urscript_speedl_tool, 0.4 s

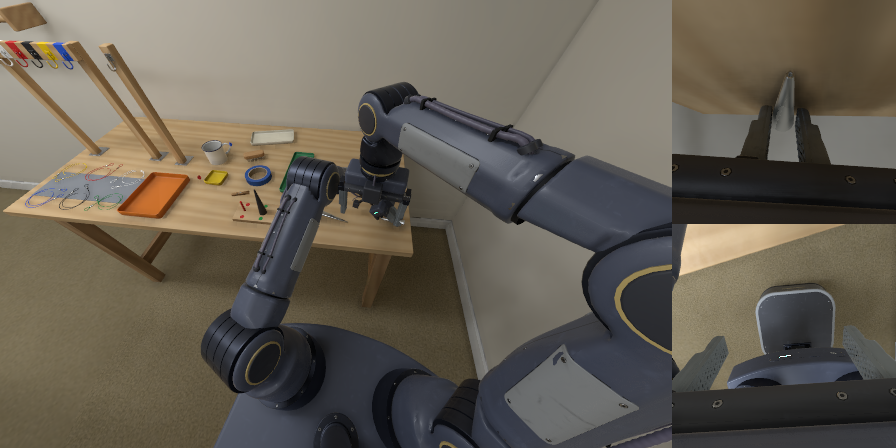R 75 384 322, 0 100 0, 96 0 -30, 110. L 231 655 515, 70 66 -28, 37 0 93, 22. Camera 674, 0 80 60, 100 0 0

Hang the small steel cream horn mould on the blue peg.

speedl(in_tool([0.000, 0.000, 0.000, 0.00, 0.00, 0.00]), a=5) # right
rq_move(0) # right
speedl(in_tool([0.001, -0.001, -0.002, 0.00, 0.00, 0.00]), a=5) # left
rq_move(254) # left
